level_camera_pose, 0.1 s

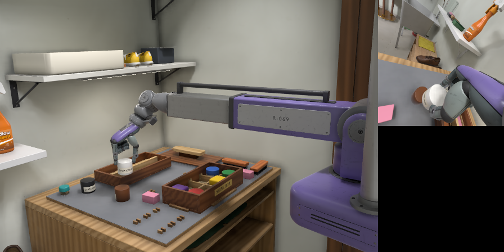R -244 386 1181, -1 100 0, -94 -1 -35, 24, tips 15 14 122, 15 75 123, 7 32 72, -8 29 66, -17 31 57. Base. Camera 535, -1 22 98, 100 3 0
R439597545499600500406499465024t500500500i500500500m500500500r500500500l500500500 B500500500

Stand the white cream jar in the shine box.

R453595545500600500407500463009t500511498i501486499m500501498r500500497l500500501
